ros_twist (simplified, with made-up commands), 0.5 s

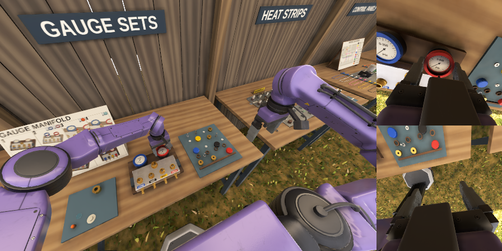R 303 -417 274, 0 0 -100, 0 -100 0, 94. L 531 -53 58, 0 0 -100, 14 -99 0, 69. Base. Camera 124 -33 644, 64 -28 -72, -40 -92 0

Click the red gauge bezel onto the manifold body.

right_twist: {linear: {x: 0.000, y: 0.000, z: 0.000}, angular: {x: 0.00, y: 0.00, z: 0.00}}
right_gripper: {position: 0.094}
left_twist: {linear: {x: 0.001, y: -0.001, z: -0.016}, angular: {x: 0.00, y: 0.00, z: 0.00}}
left_gripper: {position: 0.059}
cmd_vel: {linear: {x: 0.000, y: 0.000}, angular: {z: 0.000}}
